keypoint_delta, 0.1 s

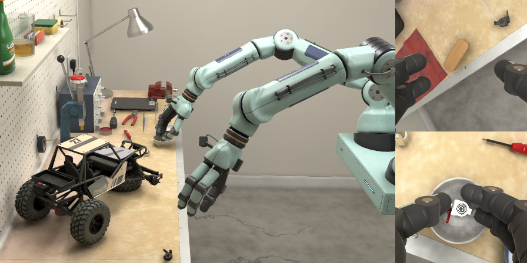R -104 811 2066, -53 85 -7, -39 -17 91, 18, tips 0 -23 176, 15 9 175, -15 27 178. L 28 657 1203, -45 87 -21, 43 42 80, 78, tips 0 51 177, 15 -50 178, -15 -49 178. Camera 860, 2 36 93, 100 -4 0

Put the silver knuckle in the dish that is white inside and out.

R500501500495499513506504486t500509497i500500500m500486496 L500500500498498496502502503t500500500i500500500m500500500
